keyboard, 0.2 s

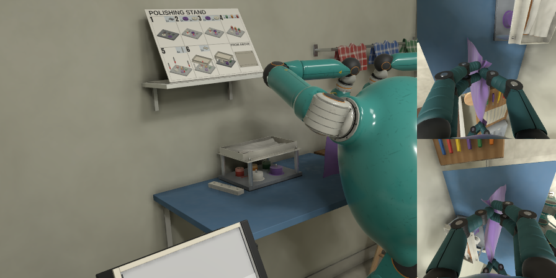R 629 312 1688, -20 92 33, 49 39 -78, 0, tips 0 5 143, 12 16 146, -12 12 145. L 466 313 1588, -20 92 33, -47 -38 79, 0, tips 0 -4 143, 12 -18 146, -12 -17 146. Base. Camera 558, -2 21 98, 100 7 0

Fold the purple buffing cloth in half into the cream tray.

R> a1 r1 L> a1 s1
